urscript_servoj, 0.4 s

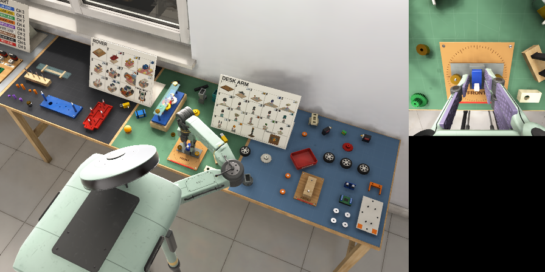R joints 55 95 -86 119 -84 91 64, 649 37 56, 1 0 -100, 0 -100 0, 31. Torso joints 589. Base. Camera -279 -523 1669, 51 26 -82, 41 -91 -3
servoj([0.9588, 1.6494, -1.4943, 2.0793, -1.4683, 1.5946, 1.1231])
rq_move(189)
set_torso([0.589])
set_base([0.000, 0.000, 0.0000])

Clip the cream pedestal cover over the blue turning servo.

servoj([0.9586, 1.6745, -1.4561, 2.0718, -1.4287, 1.6164, 1.1209])
